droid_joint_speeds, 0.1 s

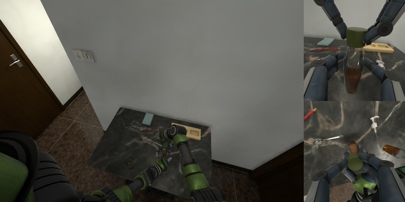R joints -25 18 69 31 -66 121, 541 45 163, -2 -5 -100, -24 -97 6, 23, tips 0 -21 144, 12 19 146, -12 21 146. L joints -24 0 46 152 -36 -61, 535 43 97, 97 0 -23, -1 -100 -1, 36, tips 0 27 144, 12 -27 147, -12 -27 147. Torso joints 797. Base. Camera 110 22 1054, 66 19 -72, 27 -96 0

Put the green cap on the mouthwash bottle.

[-0.15, -0.12, 0.16, -1.02, 0.51, 1.93, 0.93, 0.000, 0.000, 0.000, 0.000, 0.000, 0.000, 0.000, 0.000, 0.000, 0.00, 0.00, 0.00, 0.00, 0.00, 0.00, 0.83, 0.000, 0.000, 0.000, 0.000, 0.000, 0.000, 0.000, 0.000, 0.000, 0.000, 0.000, 0.000, 0.00]
